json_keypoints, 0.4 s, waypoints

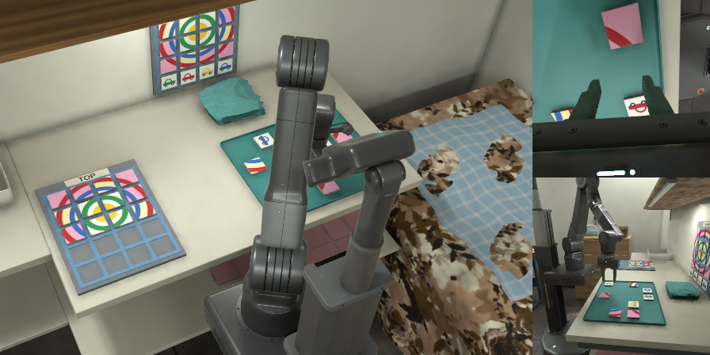R 371 -281 77, 0 1 -100, -99 12 0, 53. Base. Camera -678 526 1473, 57 -37 -74, -47 -88 7
{"arm": {"points": [370.8, -281.7, 197.2, 406.7, -285.4, 77.2, 334.7, -276.6, 77.3]}, "base": [0.0, 0.0, 0.000]}

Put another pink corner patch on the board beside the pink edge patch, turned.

{"arm": {"points": [356.0, -340.2, 168.3, 392.0, -339.9, 48.2, 319.5, -340.8, 48.4]}, "base": [0.0, -0.1, 0.000]}
